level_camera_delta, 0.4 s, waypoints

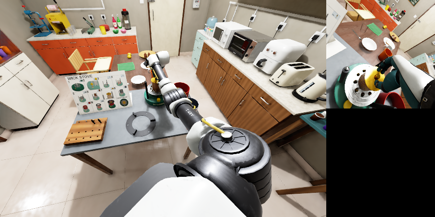R -54 487 745, -1 100 2, -35 -2 94, 27, tips 15 26 124, 24 68 125, 6 67 125, -10 41 65, -21 39 59. Base. Head -41 49. Camera 713, 0 76 65, 100 0 0

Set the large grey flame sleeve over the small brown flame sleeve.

R500476500t500500500i500501500m500501500r500499501l500500500 B500500500
